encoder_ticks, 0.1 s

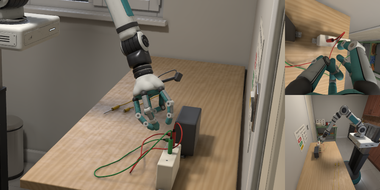R joints 16 46 104 82 -14 32, 671 -231 146, 44 -37 -82, -67 -74 -2, 30, tips 0 28 100, 33 -11 147, 11 17 146, -12 17 147, -33 -11 147. Torso joints 857. Camera 904 -1525 658, -21 93 -31, 97 24 6
2225,2569,3230,2977,1890,2409,30,0,28,100,33,-11,147,11,17,146,-12,17,147,-33,-11,147,857

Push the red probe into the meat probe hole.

2214,2569,3242,2884,1864,2408,30,0,28,100,33,-10,146,11,17,146,-12,17,147,-33,-11,147,857
